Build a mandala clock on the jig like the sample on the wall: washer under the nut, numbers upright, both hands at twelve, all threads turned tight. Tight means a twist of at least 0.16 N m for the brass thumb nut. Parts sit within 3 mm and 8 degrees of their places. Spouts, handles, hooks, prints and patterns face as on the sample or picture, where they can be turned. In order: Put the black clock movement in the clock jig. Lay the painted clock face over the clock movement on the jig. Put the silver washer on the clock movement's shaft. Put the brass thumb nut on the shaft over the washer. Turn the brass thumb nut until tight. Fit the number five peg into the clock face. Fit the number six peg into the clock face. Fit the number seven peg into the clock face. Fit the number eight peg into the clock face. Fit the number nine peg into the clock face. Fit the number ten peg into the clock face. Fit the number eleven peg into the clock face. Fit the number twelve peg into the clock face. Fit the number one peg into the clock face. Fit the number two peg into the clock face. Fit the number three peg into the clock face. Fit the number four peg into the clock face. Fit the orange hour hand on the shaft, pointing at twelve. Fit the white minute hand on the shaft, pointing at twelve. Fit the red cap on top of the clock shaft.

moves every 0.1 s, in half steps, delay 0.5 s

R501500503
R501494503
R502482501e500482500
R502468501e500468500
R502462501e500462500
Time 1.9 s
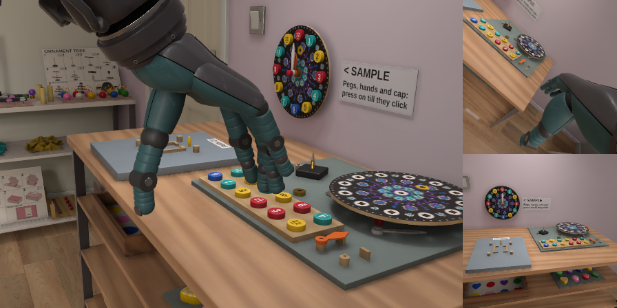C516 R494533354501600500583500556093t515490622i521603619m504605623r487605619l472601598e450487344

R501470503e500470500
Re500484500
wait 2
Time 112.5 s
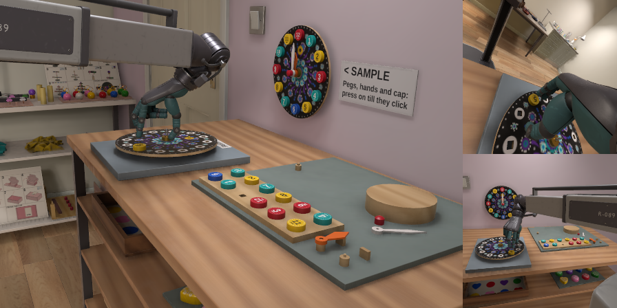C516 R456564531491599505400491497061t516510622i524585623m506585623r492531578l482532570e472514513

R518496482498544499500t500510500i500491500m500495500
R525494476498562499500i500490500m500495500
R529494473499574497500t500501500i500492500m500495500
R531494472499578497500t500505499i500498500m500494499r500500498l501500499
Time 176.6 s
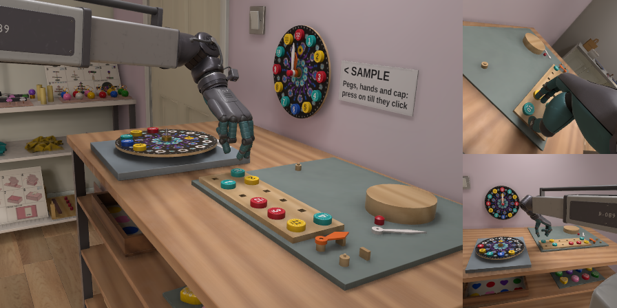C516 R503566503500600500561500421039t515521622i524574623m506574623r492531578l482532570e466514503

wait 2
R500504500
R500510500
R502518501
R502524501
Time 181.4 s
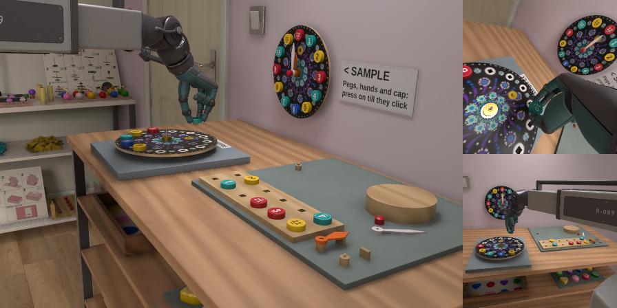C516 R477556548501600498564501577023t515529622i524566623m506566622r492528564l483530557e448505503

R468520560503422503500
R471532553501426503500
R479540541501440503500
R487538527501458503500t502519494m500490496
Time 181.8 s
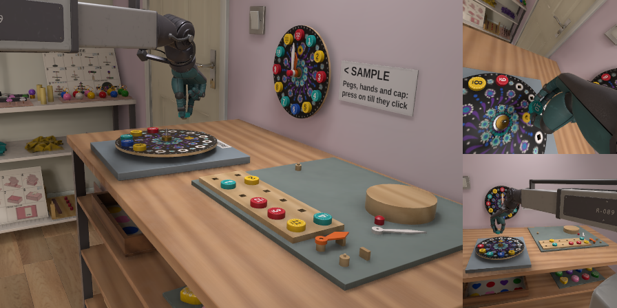C516 R469556563502600499511501599023t515529622i524566623m506566622r492528564l483530557e454505513

R494526510501478503500
R498516504499492502500
R501506498499498502500
hold
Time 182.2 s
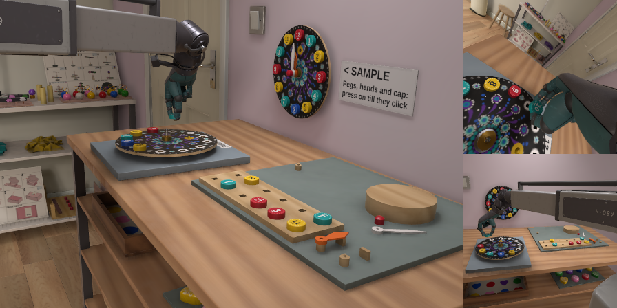C516 R462561575503600500458501591023t515529622i524566623m506566622r492528564l483530557e462508528

R503500499
hold
hold
hold
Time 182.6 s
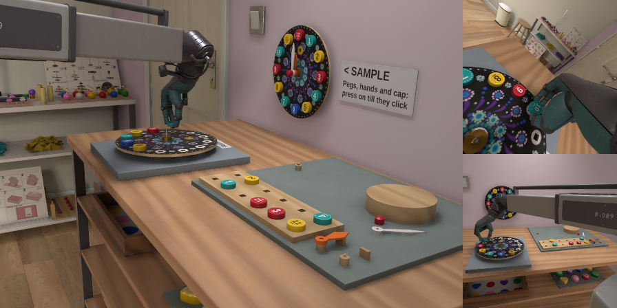C516 R460566578502600500446501584023t515528622i524566623m506565622r492528564l483530557e465514535

hold
R501502498500506500500
R500506500501510503500
R500508500
R503506499500502500500
R503504499
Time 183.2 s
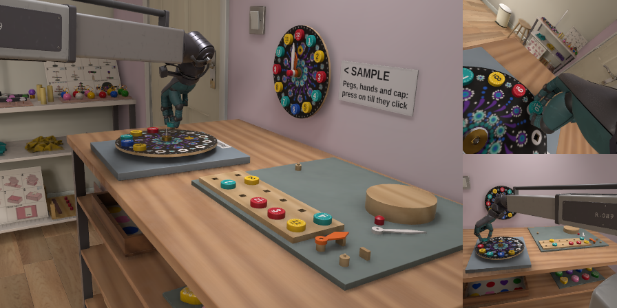C516 R461566578501600500446500584023t515528622i524566623m506565622r492528564l483530557e465514535

Rt501515495i499492498m500492497
Rt500505499i500497500m500497499r500500499l501500500
Rt500499500i500501500m500501500r500500501l500500501
Rr499500500l500500501
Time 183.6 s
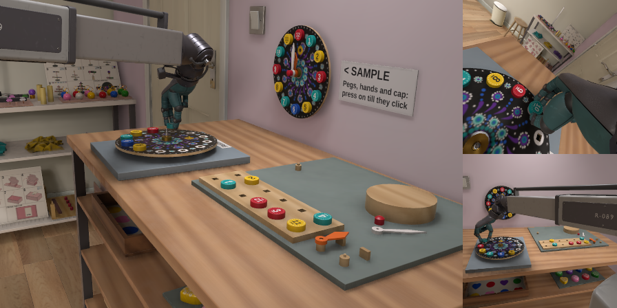C516 R460568578500600501449499586023t515528622i524566623m506565622r492528564l483530557e465516534

Ri500501500m500501500r499500500l500500501
Rt500499500i500501500m500501500r500500499l501500500
Rt500497500i500503500m500503500
Rt500494500i500505500m500506500r500500503l500500502
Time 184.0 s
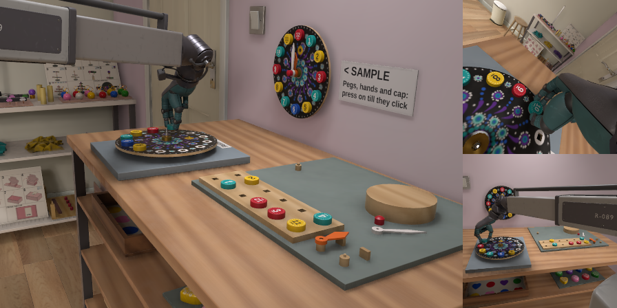C516 R460568578501600501449500586023t515528622i524566623m506566622r492528564l483530557e464516534

Rt500496500m500505500r500500505l500501508
Rt500498500r499502509l500501507
hold
R501490498t500497500i499504500m500504500l501500505
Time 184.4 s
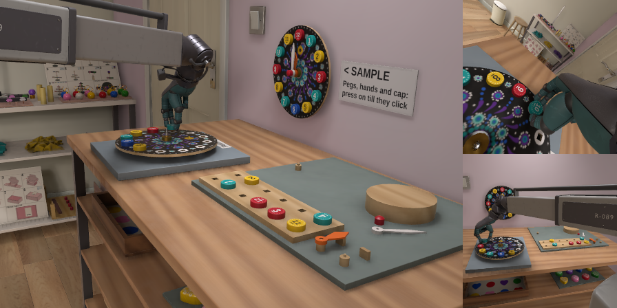C516 R460568578501600501449500586027t515526622i524568623m506567623r492528565l482530557e464516534

R501482498t500493500i499507500m500507500r500501503l500500505
R503482499t500490500i500510500m500510500r500501503
R503488499t501491500i500509500m500509500r500501503
R503494499l500501502
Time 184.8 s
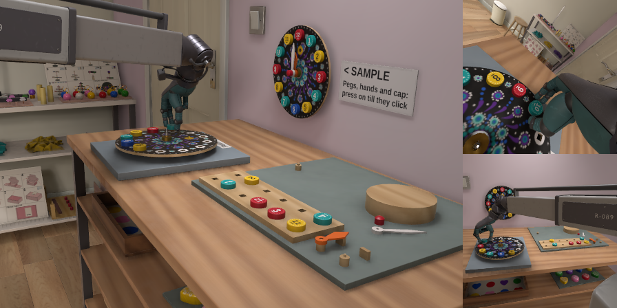C516 R460568578501600501449500586037t515522622i524573623m506573623r492528570l482531563e464516534

hold
Rt500499500l500501502
hold
hold
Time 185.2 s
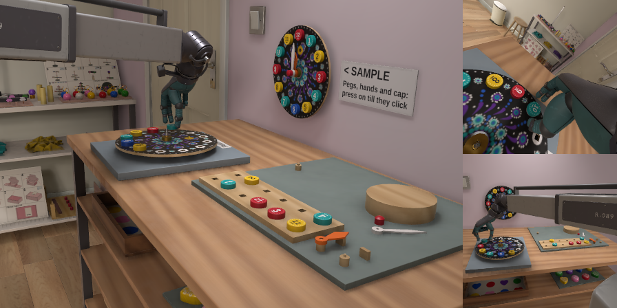C516 R460565578501600501449500586049t514516622i523579623m506579623r491531576l482531568e464514534

R504500491504504500500
R507500479511508500500
R512502466517512501500
R515504459521514502500
R515508463519512501500
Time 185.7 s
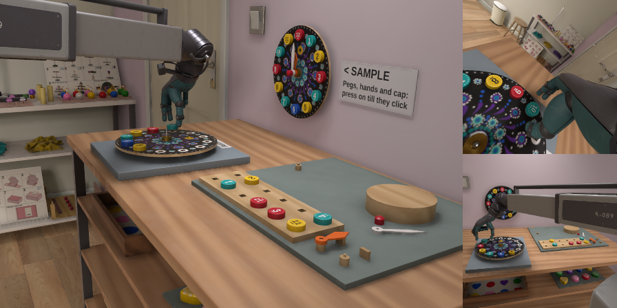C516 R461565578501600501449500586060t515510622i524585623m506585623r491531578l482532570e464513534

R512510472515510500500
R507508483509506499500
R503506493504502500500
R503508499504500502500
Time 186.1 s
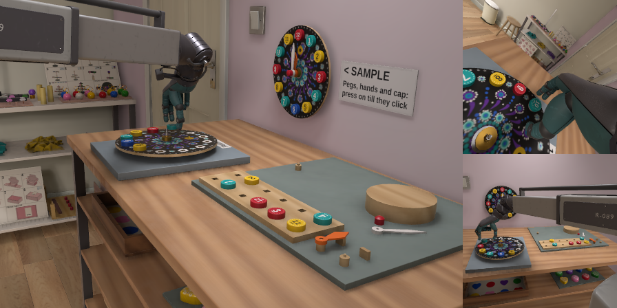C516 R462565573501600509455492589060t515510622i524585623m506585623r491531579l482532570e464515527

R503512499502500501500
R502522496489502495500
R502530496480502491500
R503530497483500493500i500498500
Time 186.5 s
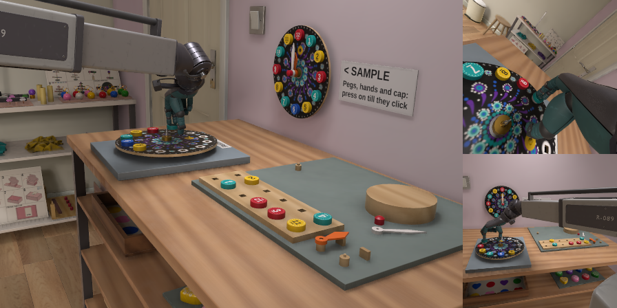C516 R464567569501598519461483590060t515510622i524585623m506585623r491531579l482532570e463519516

R503526497490500498500t502496501m501496501
Ri500496500
R503524497496500498500t502494500m501494501
R503518499502498501500t502493500i500495500
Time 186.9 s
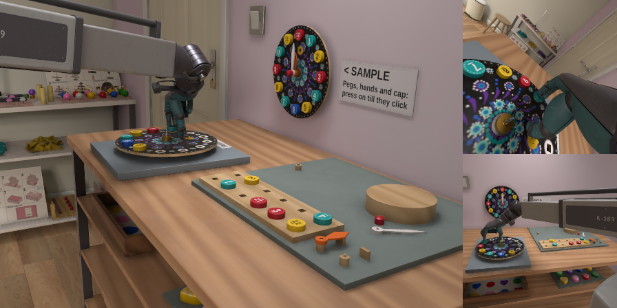C516 R464569568503599516461487591061t514512622i524587623m506588622r491531579l482532570e463520516

R502506501507498503500i500494500m501493501
R502494501507498505500t503493501i500495501
R502484501505500504500i500498500
R502476501497500503500i500502500m500502500
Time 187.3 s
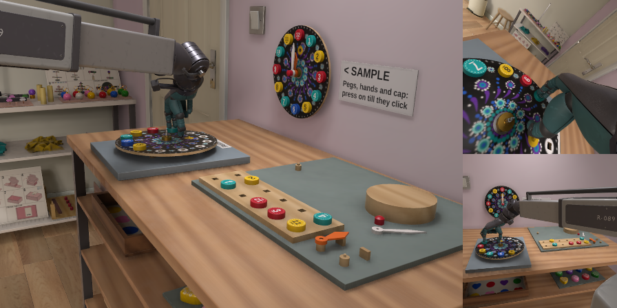C516 R464569568504599512461490592060t514514622i524588623m506588622r491531579l482532570e462519518

R501474503488500502500t499502500
R501480503487500501500t498504500m499503499
R500488500492500499500i500501500
R503494499496500498500
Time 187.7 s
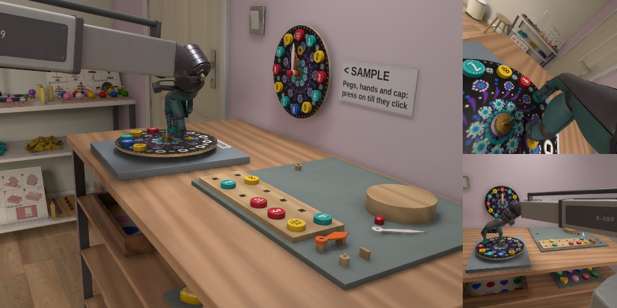C516 R464568569502598517461485591059t516508622i524582623m507582623r491531579l482532570e463520516

hold
hold
hold
R509492484500504500500t500504500i500495500m500497500
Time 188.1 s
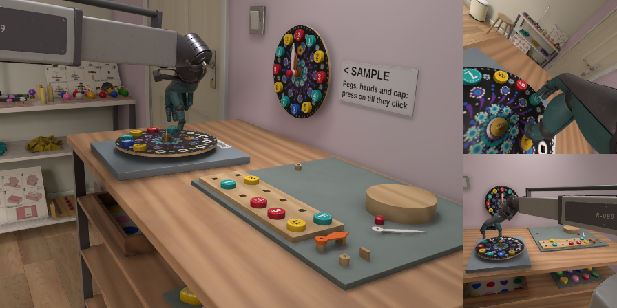C516 R464564569501599511461490592061t515509622i524584623m506584623r491531579l482532570e464515519

R518484462499510502500t500507500i500493500m500493500
R533478431499516502500t500510500m500490500
R543478407497522501500i500494500m500496500
R553484390497526501500t500499500m500496500
R556492382497528501500t500498500i500497500
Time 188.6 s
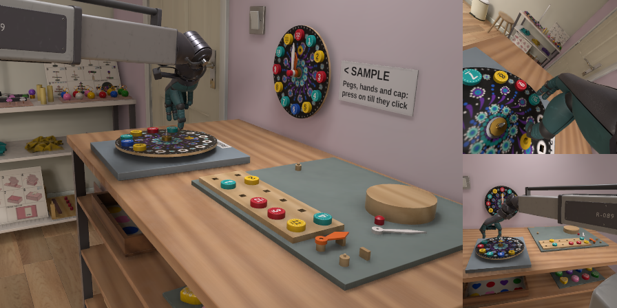C516 R464563569502600510461492592060t515510622i524585623m506585622r491531579l482532570e463513518

R557498381496528500500t500499500
R557500381496528500500t500503500
R559500380496528500500t500501499
R559500380497528501500t501507499i500496500m500496500r500500498l501500499
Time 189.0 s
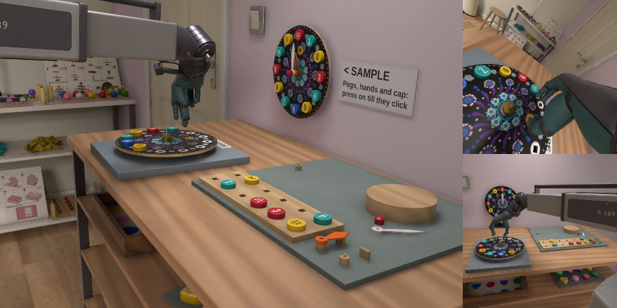C516 R470559556502600509472492596044t515519622i524578623m506576622r491531579l482532570e465510506

R559502380497528501500t500501500i500499500m500500501r500500499l500501501
R559502380496528500500t500505500i500498500m500498500l501500500
R559504380496528500500t499499500i500502500m500502500l500501501
R559504380497528501500
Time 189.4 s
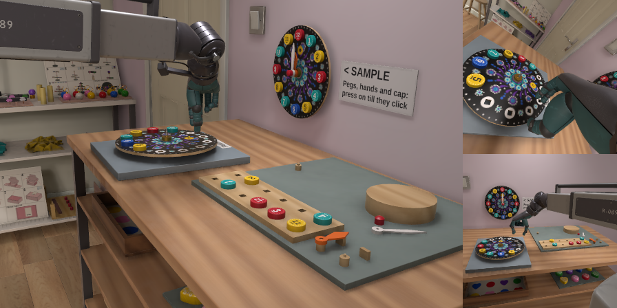C516 R481558531503600507492494599042t515518622i524575623m506575622r491531579l482532570e468508483

R559506380497528503500t500498500
R559510380495528502500
R558512381496528500500
R559512380497530501500
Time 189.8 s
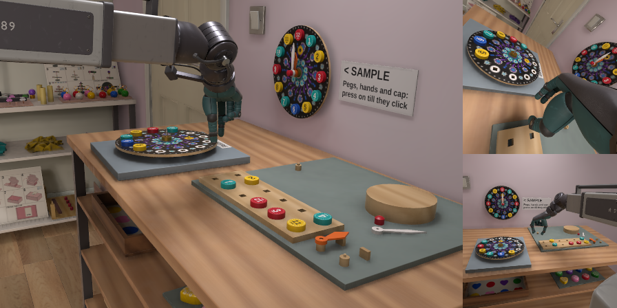C516 R493558505503600505512495599037t515521622i524573623m506573623r491531578l482532570e472508461

R559514380497530503500
R558518381497528503500
R559520384497528501500
R557522390497526501500
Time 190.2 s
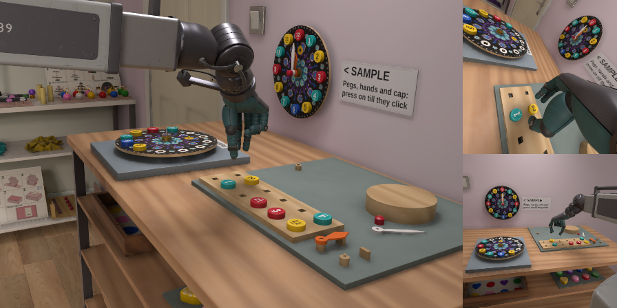C516 R505559480502600503532497595039t515521622i524574623m506575623r491531578l482533570e477508441

R546524411497522501500
R533522438497516501500
R518518467
R507514488
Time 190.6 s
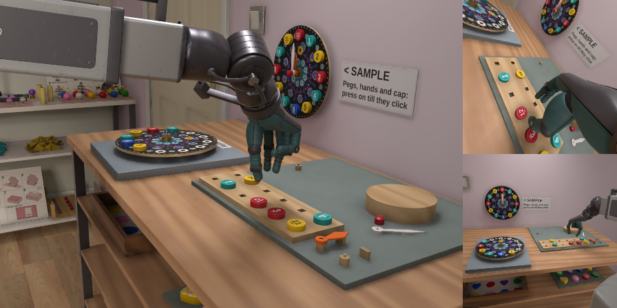C516 R519563451500600502554498584039t515521622i524574623m506575623r491531578l482533570e483511417

R503508499
hold
hold
hold
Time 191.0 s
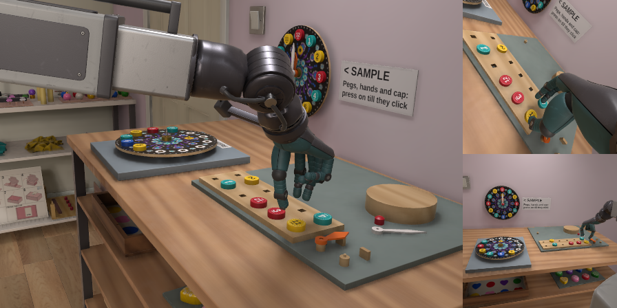C516 R527567434500600501565500576039t515521622i524574623m506575623r491531578l482533570e488514407

hold
hold
hold
R501502503
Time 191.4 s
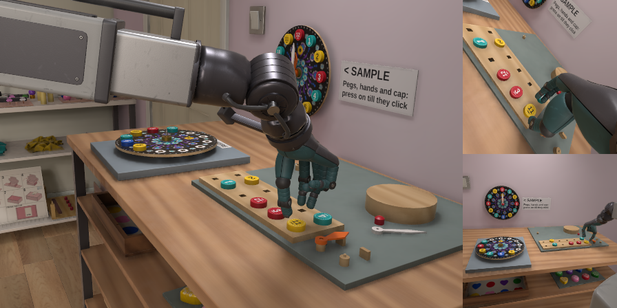C516 R527569434500600500565500576039t515521622i524574623m506575623r491531578l482533570e488515407

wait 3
R502504501
R502510501
R502518501
R502524501
R502526501
R502526501
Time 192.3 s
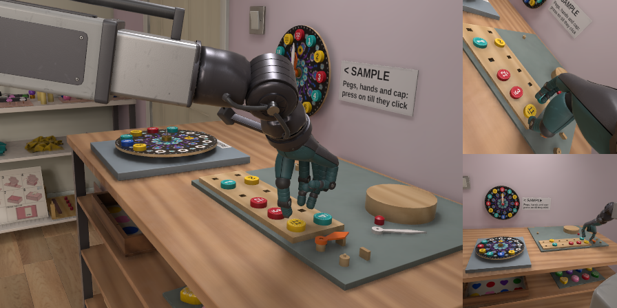C516 R527569434500600500565500576039t515521622i524574623m506575623r491531578l482533570e488515407

R502518501
R502510501
hold
hold
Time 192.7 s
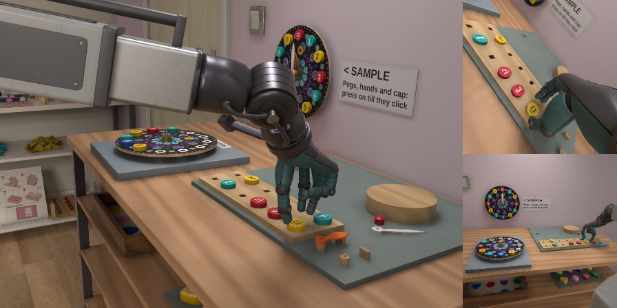C516 R527572434500600500565500576039t515521622i524574623m506575623r491531578l482533570e488518407

Rt500501500i500499500m500499500
Rt500505500i500495500m500496500
Rt500508500i500492500m500492500
Rt500511500i500490500m500489500
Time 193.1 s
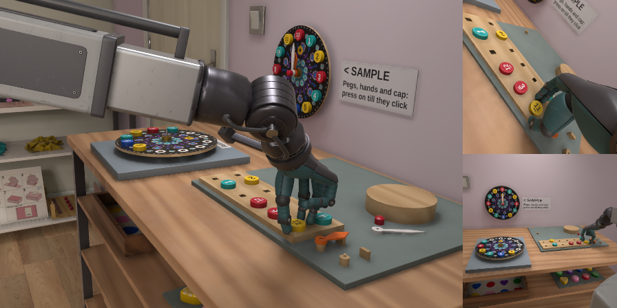C516 R528576434500600500565500576039t515521622i524574623m506574622r491531578l482533570e488521407

Rt500503500i500498500m501500500
Rt501511497i499496499m500497499r500499497l501499498
Rt502517494i499493498m500494497r500499496l501499496
Rt502519494i499491498m499492497r500499496l502499496
Ri499489497m500491497r500499496l502500496
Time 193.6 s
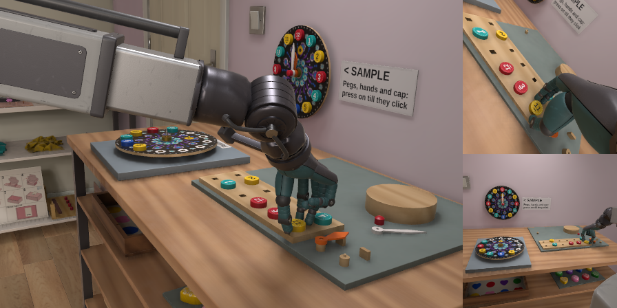C516 R527576434500600500565500576027t515525622i524567623m506567623r491531578l482533570e488521407

Rr500499496l502500496
Rr500499496l501499496
Ri498490498r500499496l501499496
Rr500499496l500499496
